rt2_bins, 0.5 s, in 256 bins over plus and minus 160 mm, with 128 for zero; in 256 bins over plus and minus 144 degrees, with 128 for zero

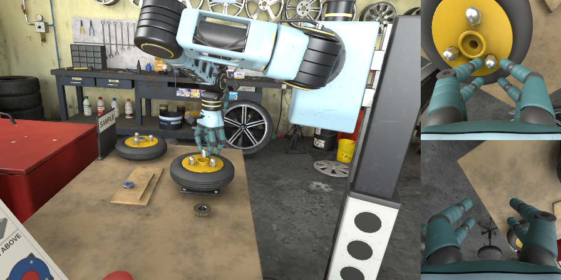R 445 -167 171, 0 0 -100, 3 100 0, 58, tips 18 -37 131, 19 37 131, -19 37 131, -19 -37 131. L 357 56 106, 0 0 -100, 89 -45 0, 24, tips 19 20 131, 19 -20 131, -19 -20 131, -19 20 131. Base. Camera -8 779 426, 42 -84 -34, -89 -46 5

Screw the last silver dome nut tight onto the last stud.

0 128 128 128 128 128 128 122 128 128 128 128 128 128 128 128 128 128 128 128 143 133 127 128 128 184 200 128 128 128 128 128 128 128 128 128 128 128 128 128 128 128
